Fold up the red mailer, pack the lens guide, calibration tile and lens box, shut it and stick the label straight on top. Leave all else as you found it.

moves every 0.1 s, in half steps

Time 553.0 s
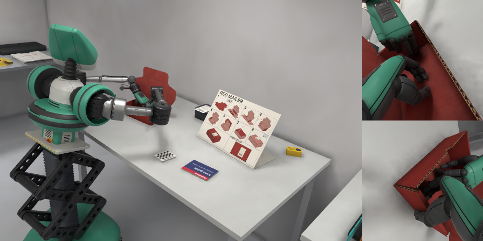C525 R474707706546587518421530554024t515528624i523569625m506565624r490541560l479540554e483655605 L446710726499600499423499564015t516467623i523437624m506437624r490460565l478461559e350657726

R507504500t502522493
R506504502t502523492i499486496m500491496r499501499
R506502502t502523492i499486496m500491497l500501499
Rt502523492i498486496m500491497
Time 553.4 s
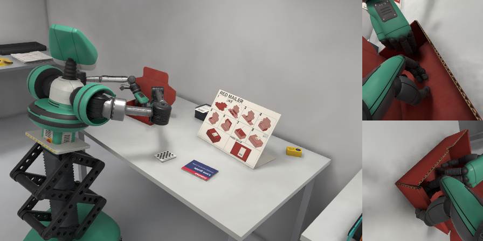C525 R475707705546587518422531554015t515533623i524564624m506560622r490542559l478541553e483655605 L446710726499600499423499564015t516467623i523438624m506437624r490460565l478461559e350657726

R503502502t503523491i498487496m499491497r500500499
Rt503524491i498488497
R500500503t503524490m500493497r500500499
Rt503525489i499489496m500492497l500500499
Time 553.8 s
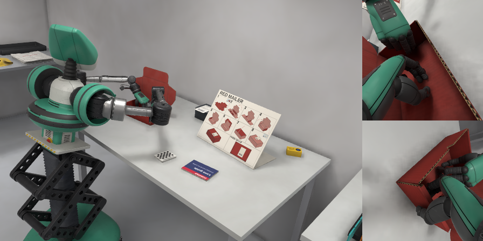C525 R476706705546587518422531554006t515537622i522559624m506556622r490542558l478541553e483654604 L446710726498600499423499564015t516467623i523438624m506437624r490460565l478461559e350657726

R502502504t503527488i499487495m500490496
Rt503528487i498486494m499489495r500501499
R503500502t504529487i498485495m499488495
Rt504531485i498484494m499487494r500501499
hold
R502502504
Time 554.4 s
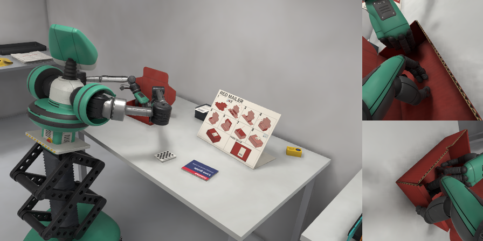C525 R476706705546587518421530554005t516537623i524558625m505555623r490543557l478541552e483654604 L446710726499600499423499564015t516467623i523438624m506437624r490460565l478461559e350657726

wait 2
Rt503531485m500487493r500500499l500501499
hold
R504504505
hold
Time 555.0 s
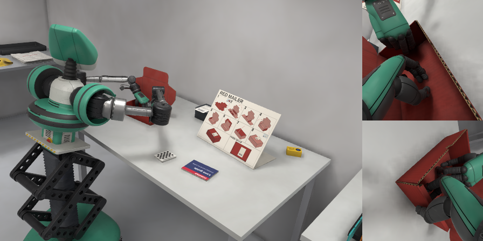C525 R476706705546587518421530554004t516537623i524558625m502554622r490543556l478542551e483654604 L446710726499600499423499564015t516467623i523438624m506437624r490460565l478461559e350657726

hold
Rt501524489i497487495m503490494
R504502505t500508497i499496498m501497498
R504498508500500503500t500499500i500501500m499500500
R506492509506500509500t500499500m498501500e502494494
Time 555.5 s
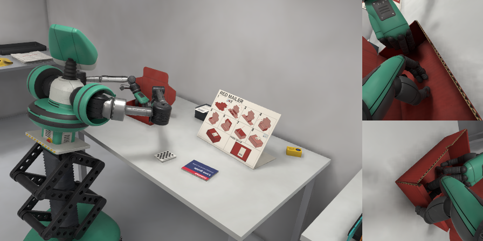C525 R476706705545587518421530554006t517536623i524559625m502554622r490543556l478542551e483654604 L446710726499600499423499564015t516467623i523438624m506437624r490460565l478461559e350657726

R507488507512500518500t499499500i500502500m499502500
R508486503517500524500t499499499i500502500m500503500
R506494499518500530500t499495499i500506500m500507501r500499502l500499501
R507502500518500530500t498494500m501507502r500498504l500499502
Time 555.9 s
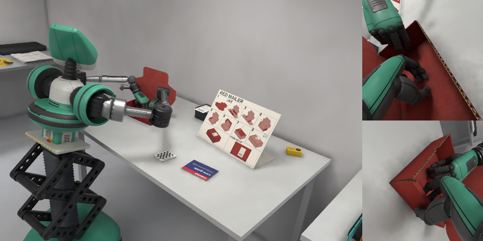C525 R476703706531591528418511556014t516532623i524562625m501558623r490543556l478542551e484656599 L446710726499600499423499564015t516467623i523438624m506437624r490460565l478461559e350657726

R506510502512500518500t498494501i500503501m503506502r500497505l501498505
R506512502t499498501i500501501m502504502r500499506l501499503
Rm503503501l501499505
Rr500500504l501499504
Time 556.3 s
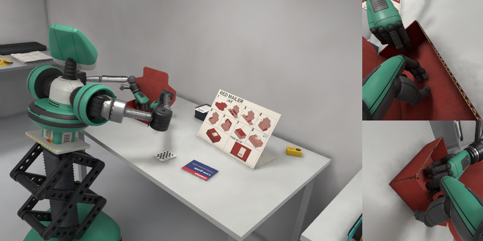C525 R476704706524591533417501556024t515527624i524566626m504565625r490541563l478540556e484658596 L446710726499600499423499564015t516467623i523437624m506437624r490460565l478461559e350657726

Rm502501500
Rr500500503
Rl500500501
Rr500500502
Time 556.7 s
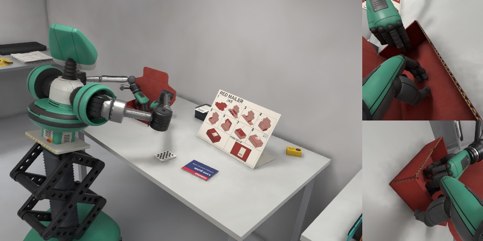C525 R476704706524591533417501556024t515527624i524566626m506566625r490540565l479539559e484658596 L446710726499600499423499564015t516467623i523438624m506437624r490460565l478461559e350657726

R502506504499500502500r500500502
hold
R502512504
R501518506i500501500
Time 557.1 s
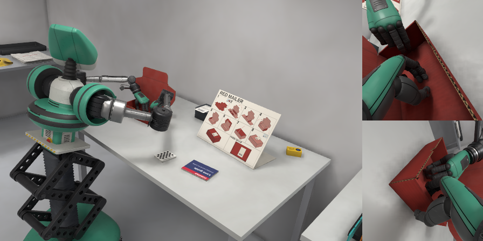C525 R476704706524591533417501556024t515527624i524566626m506566625r490540565l479539559e484658596 L446710726499600499423499564015t516467623i523437624m506437624r490460565l478461559e350657726

R499522504
R500526503r500500503
R500532503 L497534500
R500536503r500500505
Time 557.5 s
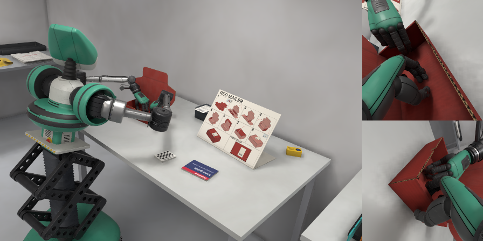C525 R476705707524591534418501557024t515527624i524567626m506566625r490540563l479539559e483659597 L446710726499600499423499564015t516467623i523437624m506437624r490460565l478461559e350657726

R502538501
R502538501
R502542501
R501542498
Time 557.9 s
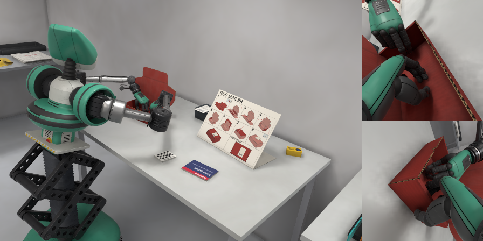C525 R476705707524590535418500557024t515527624i524567626m506566625r490539561l478539559e483660597 L446710726499600500423500563015t516467623i523437624m506436624r490460565l478461559e350657726

hold
Rr501500509
Rr501500510
Rr501501511
R505508504499500502500t500497500i500503500m500503500r500501511
R503520502497500500500t500495500i500505500m500505500
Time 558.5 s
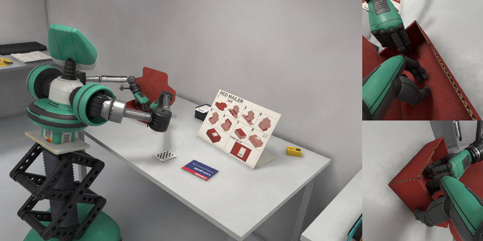C525 R476705707524591535418500557025t515527624i524567626m506567625r491539563l478539560e483659597 L446710726499600499423500563015t516467623i523437624m506436624r490460565l478461559e350657726

R502534501496500502500m500505500r500502511
Rr500503510
R501530498
R500528500r499503510
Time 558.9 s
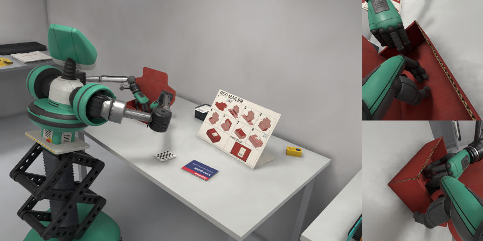C525 R476705707524590535418500557034t515523624i524572626m506571625r491540566l479539560e483660596 L446710726499600500423500563015t516467623i523437624m506436624r490460565l478461559e350657726

R500524500 L499536502
R499520502493498500500
R499516502
R499500504494500501500r500502507
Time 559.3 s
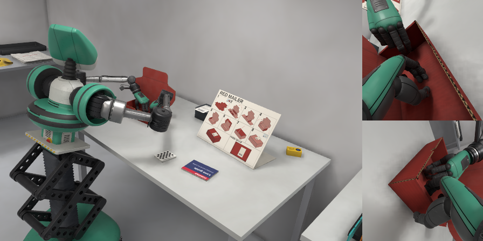C525 R476704706524591534417501556034t515523624i524572626m506571625r490540568l479539560e483659597 L446710726499600499423499564015t516467623i523437624m506436624r490460565l478461559e350657726

R499482504 L497536500
R503464507
R504454505r500499497
R502454504r500499495 L497534500
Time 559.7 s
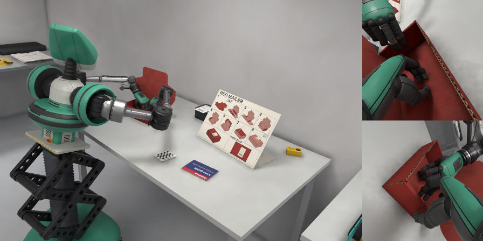C525 R476699706524591532418502557034t515522624i524572626m506571625r490542574l479539560e484657597 L446710726499600499423500564015t516467623i523437624m506436624r490460565l478461559e350657726

R502458504r500499495e504478505
R504476505r500500497
Rr500500498
Rr500500498
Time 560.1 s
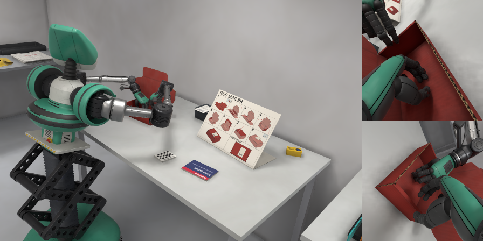C525 R476691707524591532418502557034t515522624i524572626m506571625r490541568l479539560e484654598 L446710726499600499423499564015t516467623i523437624m506437624r490460565l478461559e350657726

R502504504
Rr500499499
Rr500499499
hold
R504506505 L497534500
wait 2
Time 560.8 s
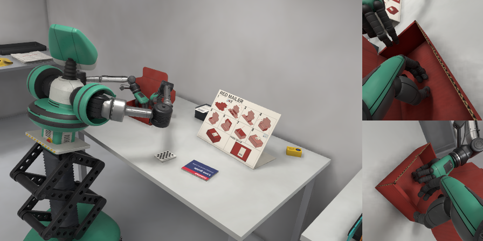C525 R476691707524591532418502557034t515522624i524572626m506571625r490540566l479539560e484654598 L446710726499600499423499564015t516467623i523437624m506436624r490460565l478461559e350657726

hold
R504496498494502505500t500494500i500506500m500506500 L497524500
R505486494487506511500t500488500i500511500m500511500 L497512500
R504474491481512516500t500484500i500515500m500516500 L497494500
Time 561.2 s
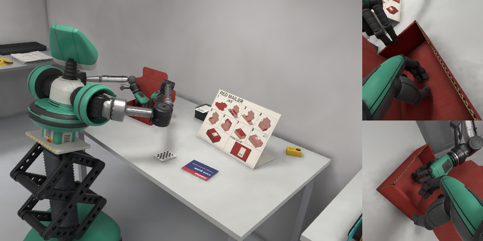C525 R476690706520594526419501559051t515514624i524580626m506580625r490540566l479539560e484653599 L446710726498600499423499564017t516468623i524436624m506436624r490460565l478461559e350657726

R505466486478514521500t500482500i500517500m500517500 L497470500
R503460482474516523500t500482500i500517500m500517500 L500436500
R504462478474516523500t500483499i499514500m500517500 L497410500t500502500i500499500r500500502l501500501e498458506
R508468469475518521500t500488499i499509499m500512500 L483402507500496500500e482452512
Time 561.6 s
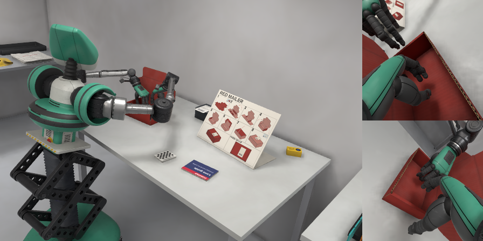C525 R476682701506600507427499568095t515492624i524601626m506602626r490540566l479539560e484649602 L446696727498600499423499564025t515473624i524434625m506433626r490460566l479461559e349652727

R516476457480522518500i500506499m500507500 L466406517500490500500r500500501
R531488433487526511500i500504499 L443422521500488500500
R541494412496530505500e510494401 L425438522501488498500
R548500399500534500500e504490382 L404466520501488498500
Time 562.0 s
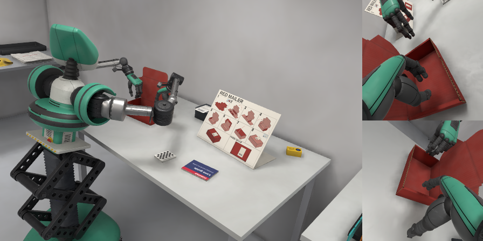C525 R483679685500600500442500582096t515488623i524606624m506606626r490540566l479539560e486648591 L433681732499600500418499557026t515474624i524433625m506433626r490460566l479461560e337645730

R547502396500534500500e494488382 L392488516500490500500
R546504398499534502500 L388500515499494502500
R547502401499534502500 L387502517499494502500
R550502400498532499500 L387502517499494502500
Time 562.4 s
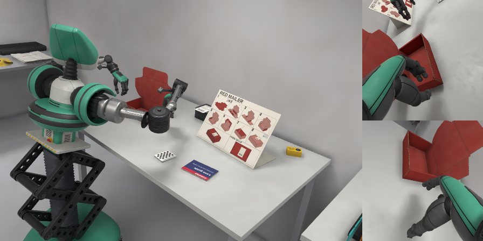C525 R492679667500600501462499592096t515488623i524606624m506606626r490540566l479539560e482645566 L412680735500600500415500552026t515474624i524433625m506433626r490460566l479461560e314646730

R548502399498532499500 L389502514499494502500e401492473
R548502399499534502500 L409500511499494502500
R548504399499534502500 L434500509
R550502400500534500500 L467502505
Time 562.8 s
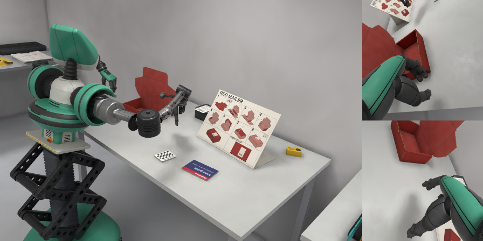C525 R503679642500600501488499599096t515488623i524606624m506606626r490540566l479539560e473641547 L392679737499600500413500548026t515474624i524433625m506433626r490460566l479461560e296644725

R550502400500534500500
R550502400499532502500
R548502399497532500500e449484451 L500500500
R548502399498534499500e450490457
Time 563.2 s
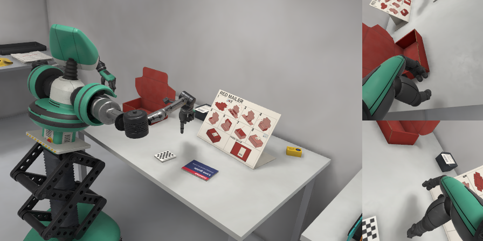C525 R513680621500600500513500599096t515488623i524606624m506606626r490540566l479539560e461636534 L392680738499600499413499549026t515474624i524433625m506433626r490460566l479461560e295644724

R548500399500534500500
R548502399500534500500
R549502397499534502500
R548502399497534500500
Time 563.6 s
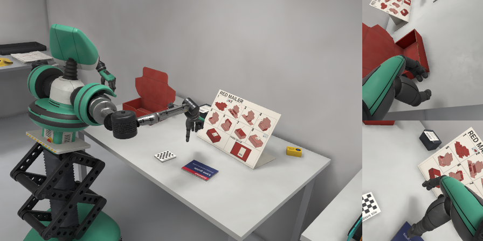C525 R521680602500600501534500594096t515488623i524606624m506606626r490540566l479539560e451634526 L392680738499600499413499549026t515474624i524433625m506433626r490460566l479461560e295644724

R548500399498534499500
R548500399498534499500
R547500403500532500500
R537502421500526500500
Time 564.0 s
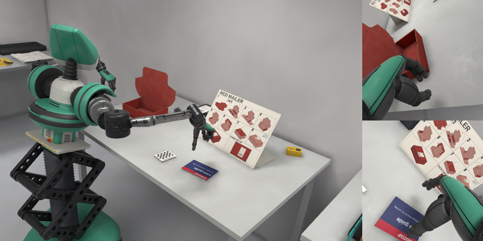C525 R532680579500600501558500582096t515488623i524606624m506606626r490540566l479539560e445632523 L392680737499600499413499549026t515474624i524433625m506433626r490460566l479461560e295644724

R526502443498518499500
R515500469498510499500
hold
hold
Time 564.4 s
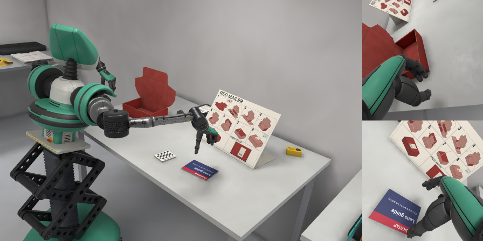C525 R535680573500600500563500578096t515488623i524606624m506606626r490540566l479539560e444632523 L392680738499600499413499549026t515474624i524433625m506433626r490460566l479461560e295644724

hold
L500500500
hold
R498496499
R497496498
hold
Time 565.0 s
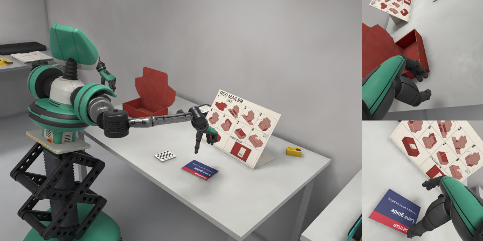C525 R535680573500600500563500578096t515488623i524606624m506606626r490540566l479539560e444632523 L392680738499600499413499549026t515474624i524433625m506433626r490460566l479461560e296644724

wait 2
Rt500499500i500501500
Rt501493497i500508496m500505497r500499504l500500501
R500498500t500485493i499515492m499512493r498509528l501498514
Rt501481487i498520486m498518488r495545547l497520540
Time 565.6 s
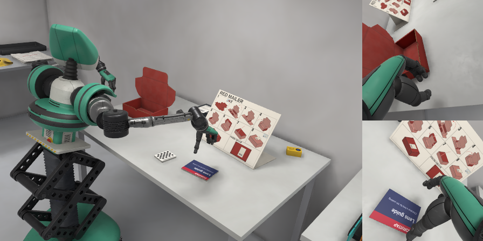C525 R534680573500600500563500578096t515480620i523611622m506612622r490540576l479538564e444632523 L392680738499600499413499549026t515474624i524433625m506433626r490460566l479461560e296644724

Rt504483487i498519485m498517487r494580534l492562539
Rt503490490m499512490r499578507l489584507
Rt499496495r502541493l493563483
Rt496499498r503516493l499527481
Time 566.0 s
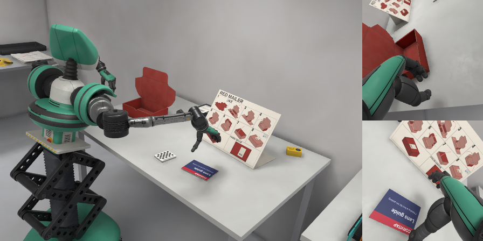C525 R535680573500600500563500578096t518464607i521629608m504629609r486624608l469617592e444632523 L392680738499600499413499549026t515474624i524433625m506433626r490460566l479461560e296644724

Rt497500499r501507496l501507492
R500504500t499505505i500493505m500494505r501498503l503494507
R500514500t500511510i500488510m500488510r500490509l502490511
R500528500t500511509i500488510m500488510r500489509l501495505
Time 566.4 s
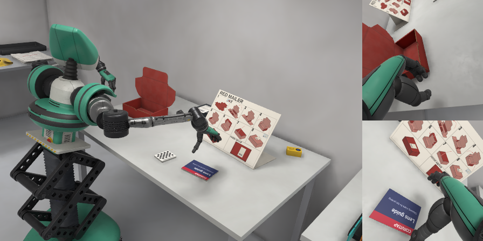C525 R534681573500600500563500578096t515469611i521624612m504624614r487624610l471617593e444632523 L392680738499600499413499549026t515474624i524433625m506433626r490460566l479461560e296644724

R500542500t500509506i500495504m500495504r500495504l500497503
R500550500t500503503i500498501r500497502
R500554500t500501500i500494502m500497500
R498548499t500494495i500498501m500498501
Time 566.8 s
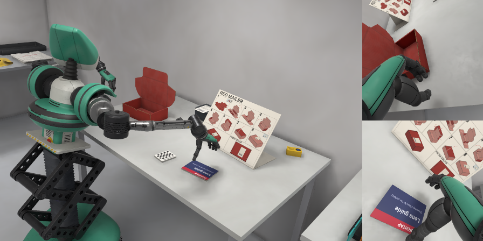C525 R535691573500600500563500578096t515477617i521616618m504618618r487617615l471614595e444633523 L392680738499600499413499549026t515474624i524433625m506433626r490460566l479461560e296644724

R498534499t500499499
R500518500t500505503i500501500m500501500
R500506500t501517507i500493503m500496501
Rt500500499i500501500m499500500
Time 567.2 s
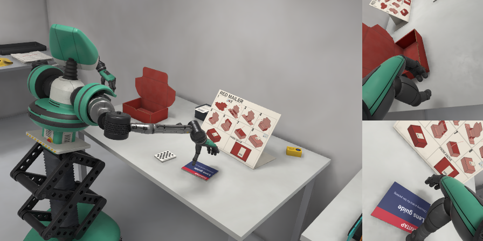C525 R535696573500600500563500578096t515481619i521614619m504616619r487617616l471614596e445634523 L392680738499600499413499549026t515474624i524433625m506433626r490460566l479461560e296644724

Rt500497498i500502499
R500500500
R500504500t501498499
R500512500t500499500
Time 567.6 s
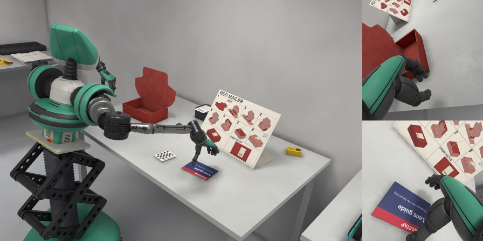C525 R534696573500600500563500578096t515478617i521616618m504617619r487617616l471614596e445634523 L392680738499600499413499549026t515474624i524433625m506433626r490460566l479461560e296644724

R501526498
R501540498
R501546498
R500544500500502500500
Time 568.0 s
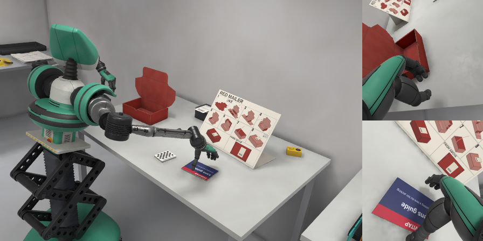C525 R535704572500600500563500578096t515478617i521616618m504617619r487617616l471614596e446635523 L392680738499600499413499549026t515474624i524433625m506433626r490460566l479461560e296644724

R500534500
R500522500
R500510500
hold
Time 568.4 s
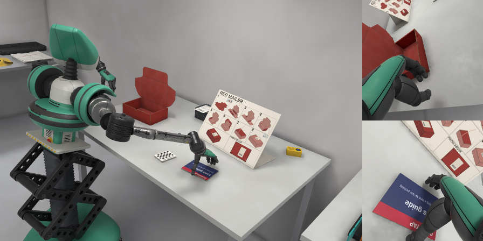C525 R535709572500600500564500577096t515478617i521616618m504617619r487617616l471614596e447636524 L392680738499600499413499549026t515474624i524433625m506433626r490460566l479461560e296644724

hold
hold
R498502499
R498506499
R500510500
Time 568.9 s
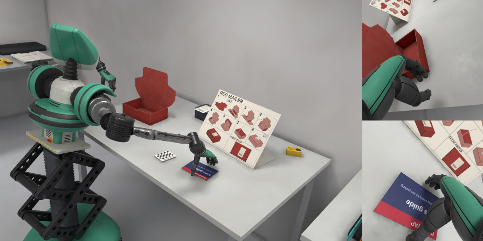C525 R534710572500600500563500577096t515478617i521616618m504617619r487617616l471614596e447636524 L392680738499600499413499549026t515474624i524433625m506433626r490460566l479461560e296644724

R500512500
R498512499
R498510499
R500508500
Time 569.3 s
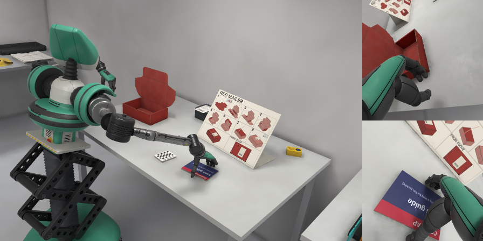C525 R534712572500600500564500577096t515478617i521616618m504617619r487617616l471614596e448636524 L392680738499600499413499549026t515474624i524433625m506433626r490460566l479461560e296644724

R500508500
R500506500m501500501
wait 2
Rm500499501
hold
Rm500499501
hold
R500498500500500500500t500506503i500495503m500495504r500494504l500495504
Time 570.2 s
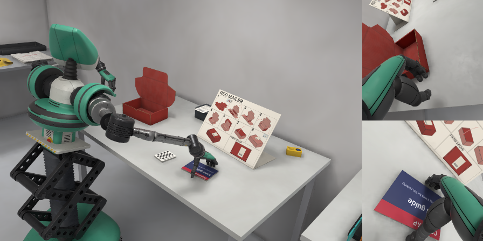C525 R534712572501600501564499577096t515477617i521616618m504617619r487617616l471614596e447637524 L392680738499600499413499549026t515474624i524433625m506433626r490460566l479461560e296644724

R500494500t500511506i500490506m500489506r500489506l500490507
R500494500t500511506i500489506m500487505r500488505l501490507
R498498499t500509504i500488504m500487503r500489502
Rt500506502i500496501m500495501r500496501
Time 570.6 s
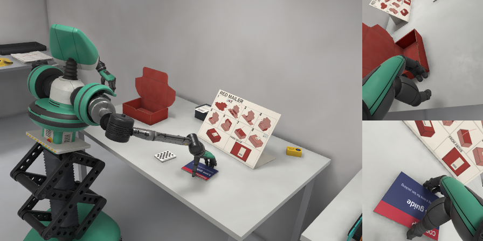C525 R535711572501600501564498577096t515486622i521604624m504606624r487604621l472603603e447636524 L392680738499600499413499549026t515474624i524433625m506433626r490460566l479461560e296644724

R498502499t501501500i500503499m500497501r500500501l500497501
Rt501502501i500496501r500499500l500497502
Rt500506502i500491502m500496501r500499500l500495502
Rt500511503i500490502m500495501
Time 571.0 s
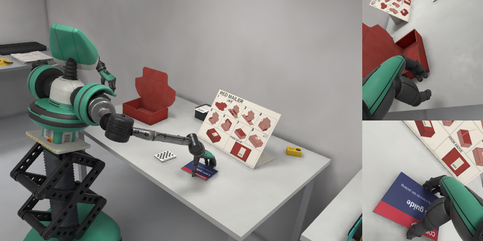C525 R534711572502600501564498577096t515486622i521603624m504605625r487603621l472599605e447636524 L392680738499600499413499549026t515474624i524433625m506433626r490460566l479461560e296644724

Rt500513504m500495501r500498500
Ri500493502
hold
Rr500498501
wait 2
R500502497
R500498497
R500488497
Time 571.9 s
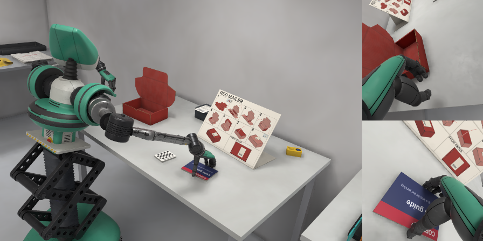C525 R534711572501600501564499577096t515487623i521603625m504604625r487603622l472596606e447636524 L392680738499600499413499549026t515474624i524433625m506433626r490460566l479461560e296644724

R500476500
R500452500
R500430500
R498410499
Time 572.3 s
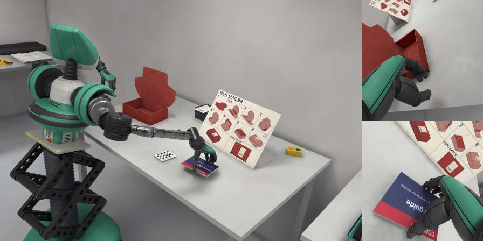C525 R534702572501600501564499577096t515487623i521603625m504604625r487603622l472596606e445634523 L392680738499600499413499549026t515474624i524433625m506433626r490460566l479461560e296644724

R498400503
R489412519
R477438542
R464468568
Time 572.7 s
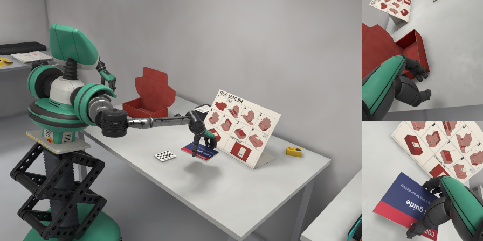C525 R532684576501600501564499577096t515487623i521603625m504604625r487603622l472596606e442630522 L392680738499600499413499549026t515474624i524433625m506433626r490460566l479461560e296644724

R453490587
R448500596
R447502597
R447502597
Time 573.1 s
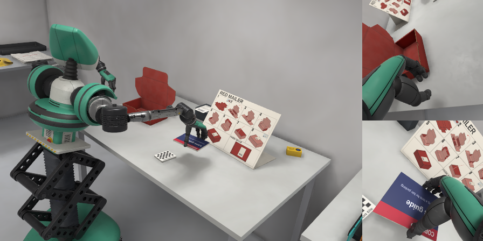C525 R522683596501600500564499577096t515488623i521603625m504604625r487603622l472596606e443626523 L392680738499600499413499549026t515474624i524433625m506433626r490460566l479461560e296644724

R446504596
R447504595t500508502i500495501m500496500l500504499e533500519
R448504596e541508522
R458502578t500495499i500504499m500501500r500499499
